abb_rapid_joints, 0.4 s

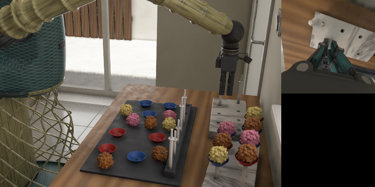R joints 117 13 36 71 -44 -62 35, 918 -100 100, 0 0 -100, -3 -100 0, 10. Torso joints 602. Base. Camera 842 -1386 627, -18 90 -40, 98 20 0
MoveAbsJ [117.1,12.7,36.5,71.0,-43.8,-61.5,34.6], vmax, fine, tool0;
g_MoveTo 9.9;
Set_torso [602.0];
Set_base [0.0,0.0,0.0];

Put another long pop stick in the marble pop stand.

MoveAbsJ [117.6,12.8,36.5,71.3,-43.6,-61.7,34.6], vmax, fine, tool0;
g_MoveTo 22.0;
